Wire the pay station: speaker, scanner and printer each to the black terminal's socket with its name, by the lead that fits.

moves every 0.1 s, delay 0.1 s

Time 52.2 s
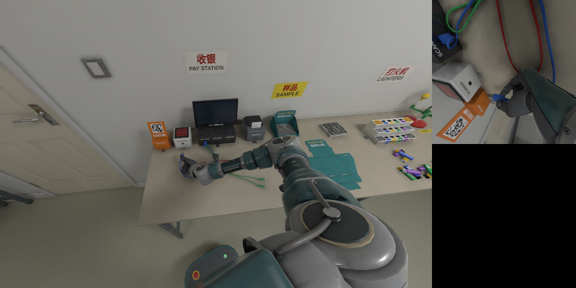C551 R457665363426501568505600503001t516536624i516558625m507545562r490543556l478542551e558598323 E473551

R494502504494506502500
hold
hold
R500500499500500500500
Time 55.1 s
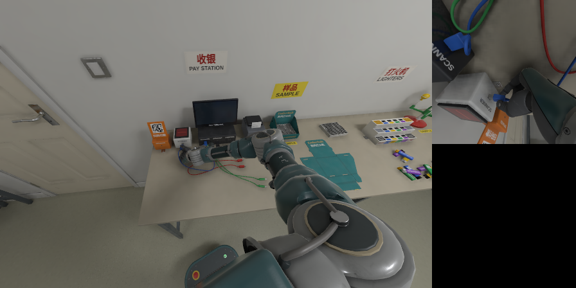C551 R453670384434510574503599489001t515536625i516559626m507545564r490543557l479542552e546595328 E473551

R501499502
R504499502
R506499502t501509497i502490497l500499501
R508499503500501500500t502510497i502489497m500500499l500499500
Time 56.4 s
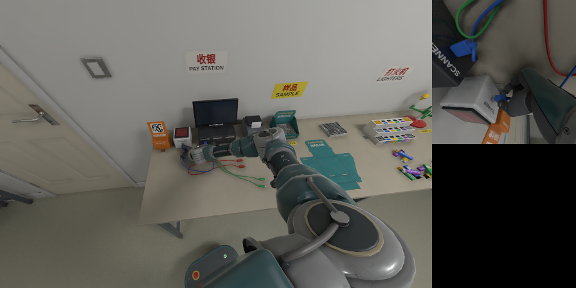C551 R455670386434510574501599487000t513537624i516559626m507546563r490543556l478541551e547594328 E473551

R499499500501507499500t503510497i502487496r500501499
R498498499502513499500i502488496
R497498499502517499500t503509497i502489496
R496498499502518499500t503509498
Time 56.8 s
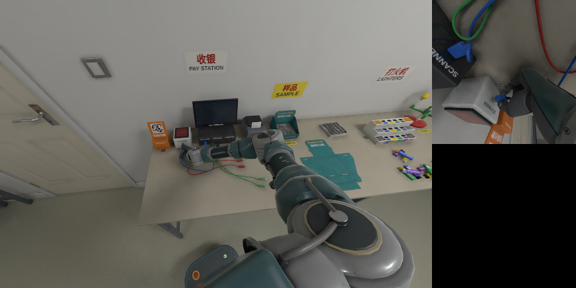C551 R455670385441510580501599488000t513537624i516559626m507546563r490543556l478541551e546597327 E473551

R497498499503517498500i502489497
R497498499503516498500
R498498500502511499500t503509498i502490497m500499501r500500501
Ri501489497l500500501
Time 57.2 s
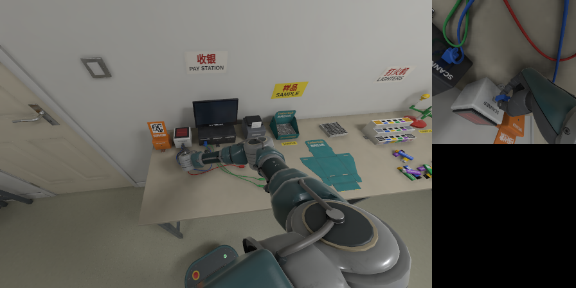C551 R455670385461509592501600491000t513537624i516560626m507546563r490543556l478541551e538601325 E473551

Rr500499501
hold
Rt503513496i503485495m500500501r500499501l501500501
R501499505499500502500t504526488i505471487m500500502l501499501
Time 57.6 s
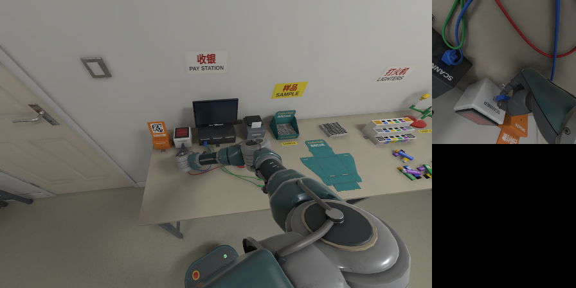C551 R455670385465508593501600491000t514537625i515560627m507545564r490543557l478541552e537602324 E473551

R502498509498500504500t507540478i509459476
R503497513498501506500t508543474i509455471m499500500r500500499
R503496516498502507500m500500498r500501499l500501499
R503496517r500501498
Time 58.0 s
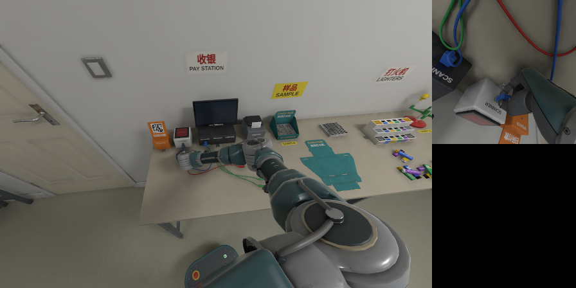C551 R455670387465509593496599488000t512540624i516560626m507544565r490542558l478541553e538602325 E473551

R504496518501501502500i510452470l500501499
R505497517
R504497516t511535478m500500499
R502497515
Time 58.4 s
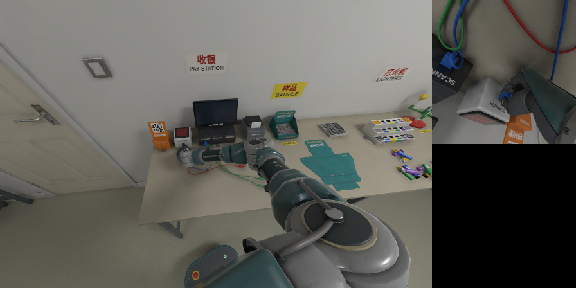C551 R456669390464509593491599487000t510546621i515565627m507545564r490543556l478542551e540601326 E473551

R500497515
R499497514
R498498514
R498499514
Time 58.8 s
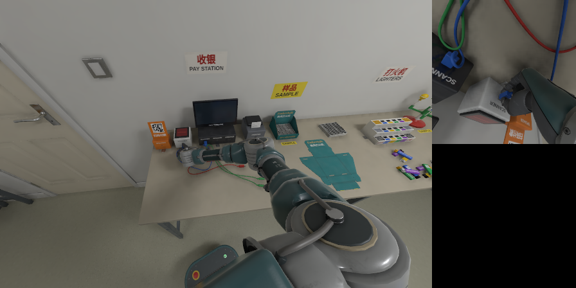C551 R455669390464509593491599486000t509547620i515565627m507545563r490543556l478542551e539601326 E473551

R499500514
R500499515
R502499515
hold
hold
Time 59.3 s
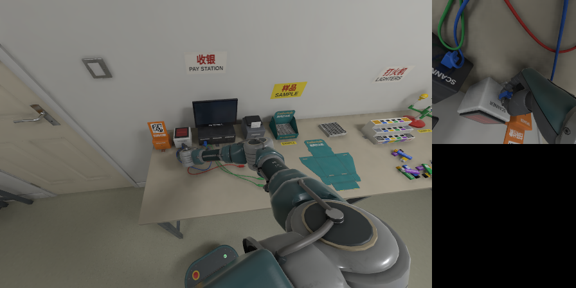C551 R455669390464509593491599486000t509546621i515565627m507545563r490543556l478542551e539601326 E473551

R500500511503501496500t510528485i509454476
R499500507504501494500t509523489i508459481
R498501503504500493500t508520491i506463484
R497502501504500493500t508519492i507465486
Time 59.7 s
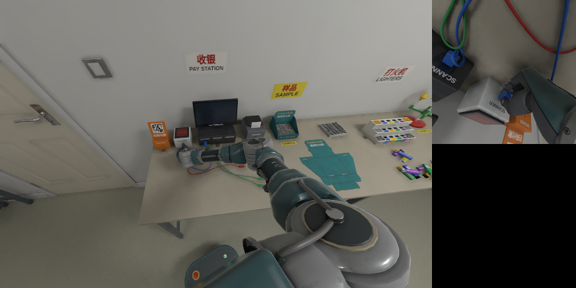C551 R455669389465509593494599488000t510545621i515565627m507545563r490543556l478542551e538601326 E473551

R497501501t506513495i504473490m500500502r500499502l500499501
Rt504499500i501489496m499499507r500498506l501497503
Rt502490501i497499498r500498505l501498507
Rt502489501i491506499m500498508r500499507
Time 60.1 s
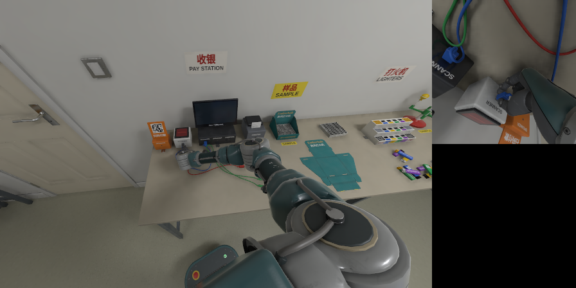C551 R455670388465508593500600491000t513541623i525557626m507544565r490542558l478540552e536602325 E473551

Rt502490501i496509501m500500506l500500504
R496498497t500495500i496509501m500500503r500499504
Rt500499500i495509501m500501502r500500503l500500502
R495500496i495509501r500500503
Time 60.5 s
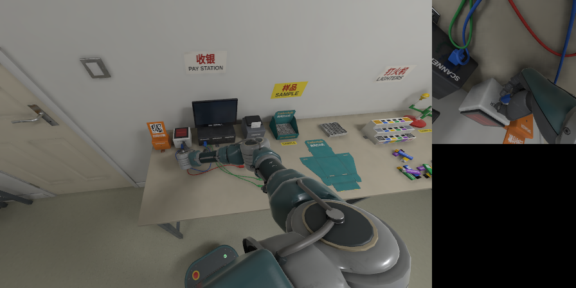C551 R455669389466508594501600492007t515529624i517559624m506543573r490540565l478539559e536602324 E473551

R495500492
R498500490i498503501
R502500489i500497500
R502499489i501495499r500500499
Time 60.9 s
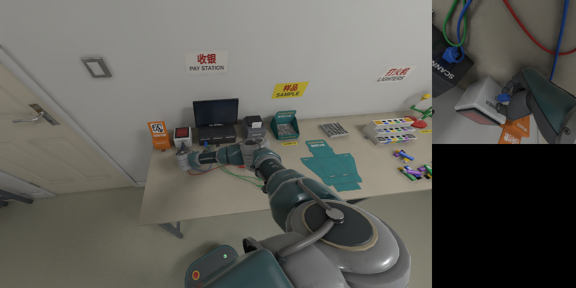C551 R455670386465508593501600491011t515530624i514568626m506544575r490540568l479539560e537602324 E473551

R501499492i501496499
hold
Ri500498500r500500499l501500499
Rt500501500
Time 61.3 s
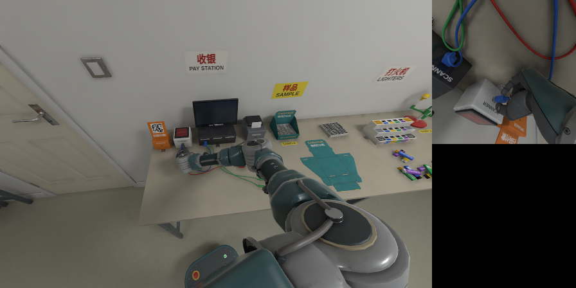C551 R455670384465508593501600491009t515530624i515565625m506544575r490540567l479539560e538602324 E473551

Rt500504500
Ri500501500
Rt500504500
Rt500504500l500500501
hold
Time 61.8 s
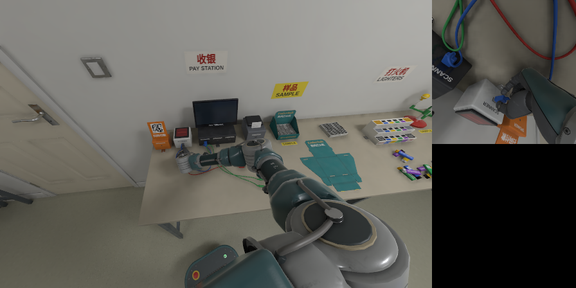C551 R455670384465508593501600491006t515534624i515565625m506544575r490540566l479539559e538602324 E473551

Rt500503500
Rt500503500
Rt500503500
Rt500503500
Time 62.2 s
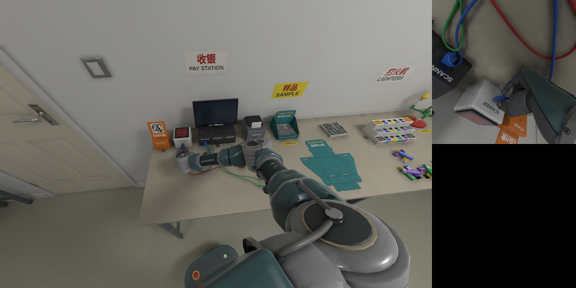C551 R455670384465508593501600491002t516537624i515565625m506544575r490540566l479539560e538602324 E473551

Rt500503500
Rt500501499i500497499
Rt500508497i501490497m500500498r500500498l500500498
Rt501514494i502484495m500500497r500500497
Rt501516494i502483495m500500497r500500497l500500497
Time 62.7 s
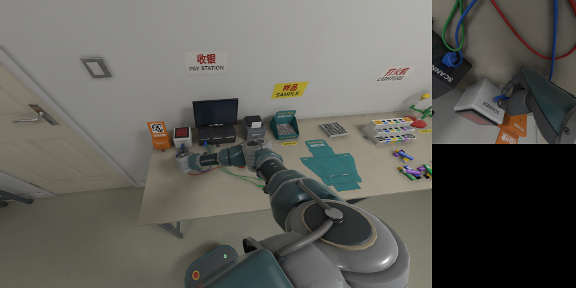C551 R455670384465508593501600492000t515540624i515564625m506544574r490540566l479539559e538602324 E473551

Ri503484495m500500497r500500497
Rm500500497r500500497l501500497
Rm500500497r500500497
Rm500500497r500500497l501501498
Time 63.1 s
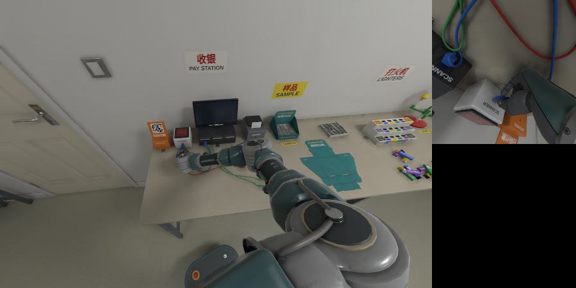C551 R455670384465508593501600491000t515541624i516563625m507544570r490540561l479539556e538602324 E473551

Rm500500497r500500497l500500498
Rt502519492i503480493m500500497l500500498
R499500503499500501500t504532483i505468484m500500497r500501498l500501498
R498500508499500503500t505536479i506464480m500500497
R499498512499501505500t504531484i504469485l500501499
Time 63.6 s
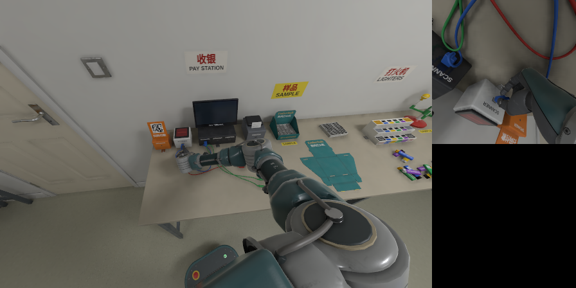C551 R455670384465509593500600491000t515541624i517562625m507544565r491540558l479540553e538602324 E473551

R499497516498501507500t506532482i505469483m500501498r499501499
R499497519498500506500t505531480i506467480l500501499
R500497521t506532479i507464478r499501499
R500496518r500502499
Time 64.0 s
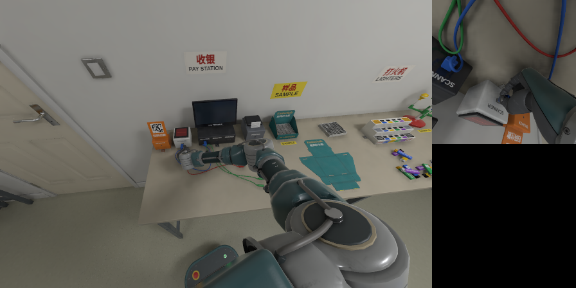C551 R455670388465509593492599487000t514548621i516559624m507545563r490541557l479541552e539602325 E473551

R499496514501501500500
R497496511
R494496507
R492498504t508531480
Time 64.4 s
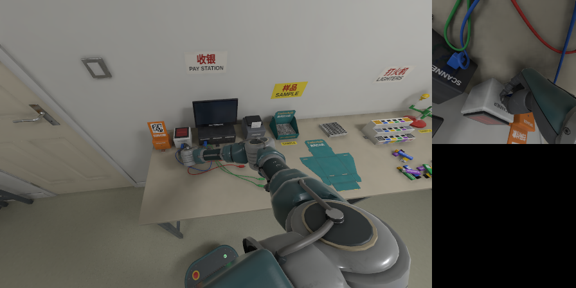C551 R457669391465509593491599487000t513550620i517556623m507545562r490543556l478542551e539601325 E473551

R491499504t502492504i499504502m499498512r500497510l500497509
Rt502495504i499502502
R493500505
R495499506t501499502i500498501
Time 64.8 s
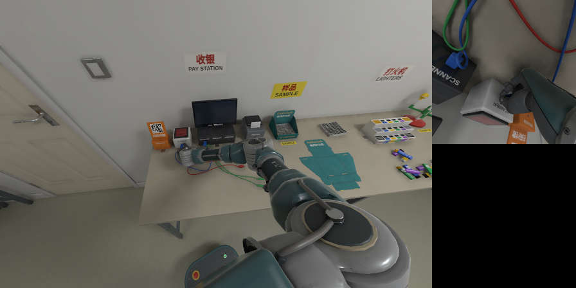C551 R455669391465509593492599487000t515547622i516557625m506543572r490540563l478539558e538601325 E473551

R496498506t501500501i500496500
R496498507i500495500
R496498507i500494500
Ri501493499
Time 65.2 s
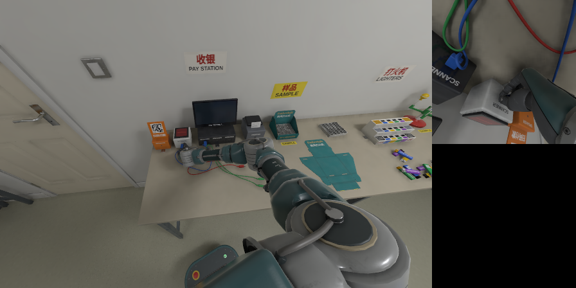C551 R456669391465509593492599487000t514547624i516557626m506543574r490540565l478539560e538602325 E473551

Ri501492498
R495498506i501491498
R496498504502500498500t502512494i503479492m500500498r500501499l501500498
R498499501503499495500t504524487i506467484m501500497r500500497
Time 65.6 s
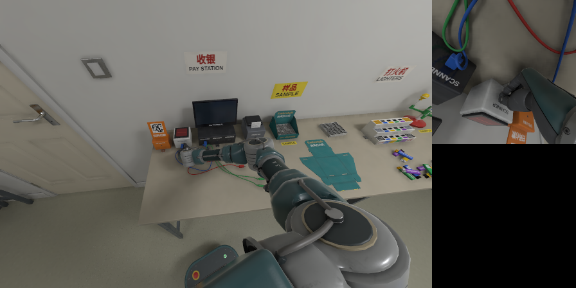C551 R456669391465509593491599487000t514546624i516556627m506543574r490540566l478539560e539602325 E473551

R499499498503499493500t504526487i504468484m501500497l501501497
R500499496503500494500t503525489i501473486m500500497r500500498l501500498
Rt504516493i502482491m500500499l501500499
R498499495501499499500t504497499i500501498m500500502r500500502l500500502
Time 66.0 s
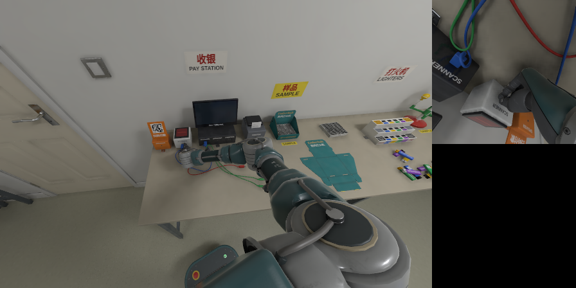C551 R457670389466509594500600490000t512545624i518551626m507543571r490540563l479539557e538601324 E473551

Rt503484500i498513499m500500504l500500502
Rt502483501i498513500
Rr500500502l500500501
hold
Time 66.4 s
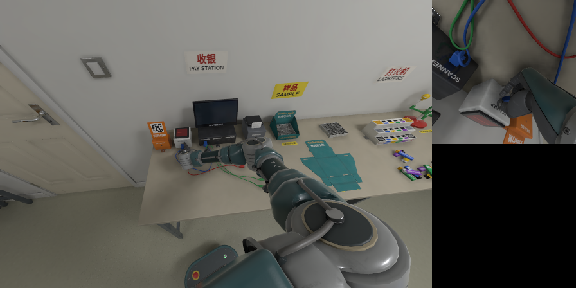C551 R457670388465508593500600491004t515533624i516561625m506543574r490540565l479539559e538601324 E473551

hold
hold
hold
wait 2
R499500496
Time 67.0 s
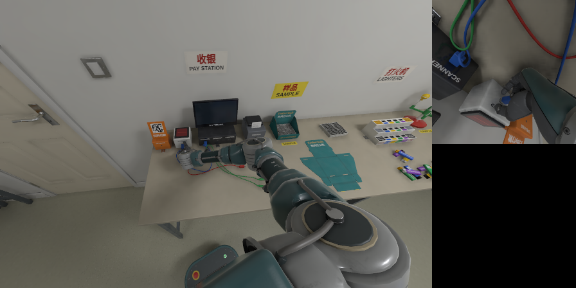C551 R457670388465508593500600491012t515527625i515566626m506543574r490540566l479539559e538601324 E473551

R498501493
R496501490
R494501489
R493500490
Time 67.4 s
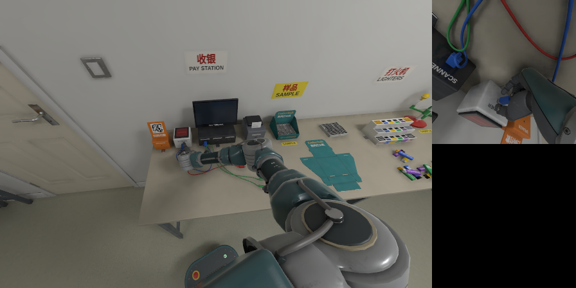C551 R456670386465508593500600491012t515527625i515566626m506543574r490540566l479539559e538602324 E473551

R493500493
hold
hold
hold
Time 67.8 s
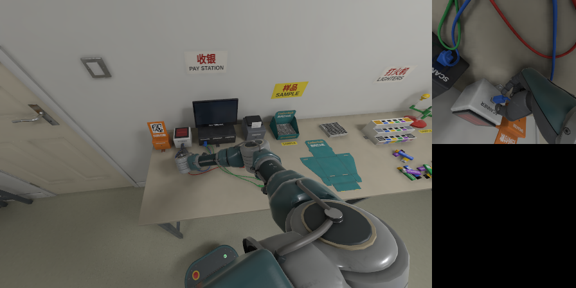C551 R454670384465508593501600491012t515527625i515566626m506543574r490540566l479539559e537603323 E473551

R500499498t500506500i500495500
hold
Rt500506500i500494500
Rt500505500i501494500
Rt500505500i500499500
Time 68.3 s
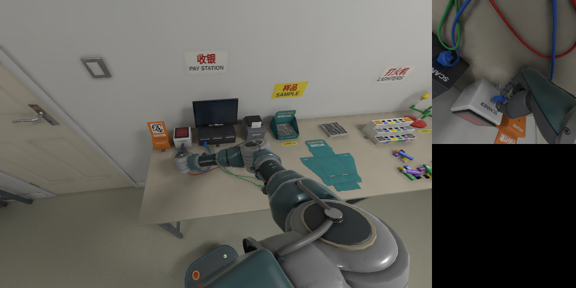C551 R454670384465508593500600491004t515533625i515561626m506543574r490540566l479539559e537603323 E473551

Rt500505500
Rt500505498i501493498
Rt501510496i503485496m500500498r500501498l500500498
Rt502516494i504479493m500500497r500500497
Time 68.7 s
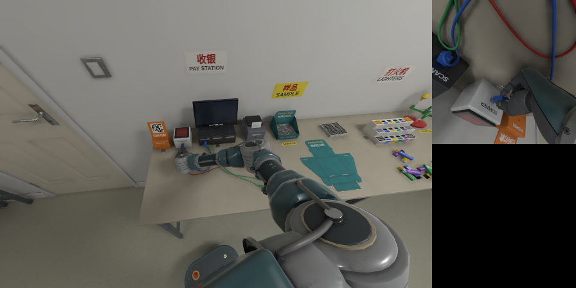C551 R454670384465508593500600491001t515536625i515561626m506543574r490540566l479539559e537603323 E473551

Rt501517493i503479492m500500497l501500497
Rt501517494m500500497r500500497
Rm500500497r500500497l501501498
Rm500500497r500500497l500500498
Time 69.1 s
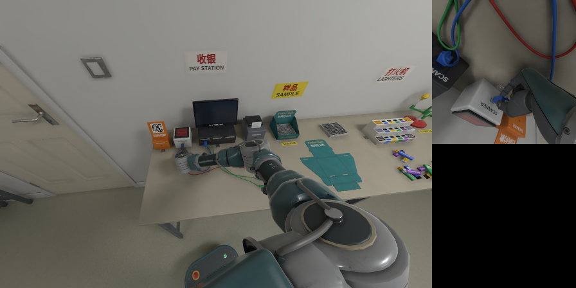C551 R454671384465509593500600491000t515536624i516558626m506543571r490540563l479539556e537603323 E473551

Rm500500497r500500497l500500498
hold
R500499500t503525490i505473488m500500497r500501497l500501498
R500499502t503530486i506469484m500500497
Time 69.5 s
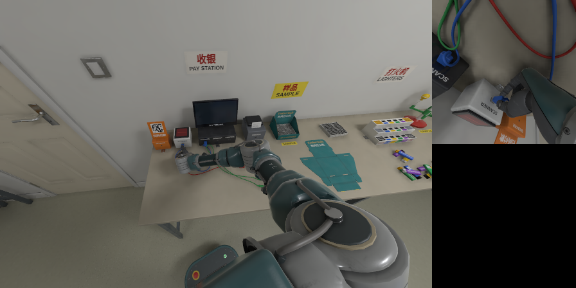C551 R454671384465509593501600491000t515536624i516558626m506544567r491540559l479540554e537603323 E473551

R501499504t504531486m500500497l500501498
R501498506500501502500i506469484m500501498r499501499
R501498507499501503500m500501498l500501499
R501498509499500503500
